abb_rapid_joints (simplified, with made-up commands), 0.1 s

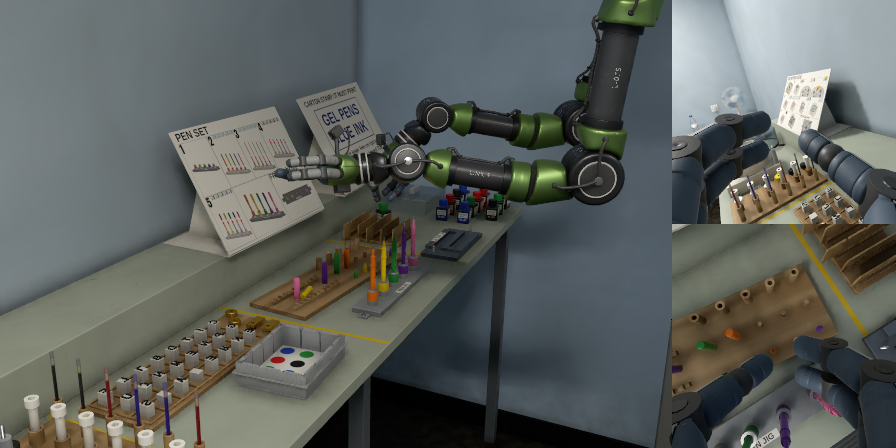R joints -32 15 86 -1 -57 138, 607 39 1050, 39 -27 -88, -46 -89 7, 14, tips 0 -16 145, 12 15 147, -12 15 146. L joints 22 -2 101 -19 -17 88, 584 532 1217, 43 89 14, 86 -36 -35, 20, tips 0 19 146, 12 -18 147, -12 -18 147. Torso joints 831. Base. Camera -95 1711 1545, 42 -85 -30, -90 -44 0
T_ROB_R: MoveAbsJ [-32.4,15.4,85.9,-0.9,-57.2,138.4], v10, fine, tool0;
T_ROB_R: g_MoveTo 14.4;
T_ROB_R: Set_thumb [0.0,-16.5,145.1];
T_ROB_R: Set_index [11.5,15.0,146.9];
T_ROB_R: Set_middle [-11.5,14.9,146.3];
T_ROB_L: MoveAbsJ [21.7,-1.7,100.7,-18.6,-16.5,87.6], v10, fine, tool0;
T_ROB_L: g_MoveTo 19.8;
T_ROB_L: Set_thumb [0.0,19.1,145.7];
T_ROB_L: Set_index [11.5,-17.8,146.5];
T_ROB_L: Set_middle [-11.5,-17.7,146.7];
Set_torso [830.7];
Set_base [0.0,0.0,0.0];

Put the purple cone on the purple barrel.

T_ROB_R: MoveAbsJ [-21.5,17.4,79.6,13.5,-59.2,140.7], v600, fine, tool0;
T_ROB_R: g_MoveTo 15.1;
T_ROB_R: Set_thumb [0.0,-16.6,145.1];
T_ROB_R: Set_index [11.5,15.1,146.9];
T_ROB_R: Set_middle [-11.5,15.0,146.2];
T_ROB_L: MoveAbsJ [17.3,-3.3,100.3,-20.0,-3.3,85.4], v400, fine, tool0;
T_ROB_L: g_MoveTo 19.4;
T_ROB_L: Set_thumb [0.0,18.8,145.6];
T_ROB_L: Set_index [11.5,-17.7,146.5];
T_ROB_L: Set_middle [-11.5,-17.8,146.7];
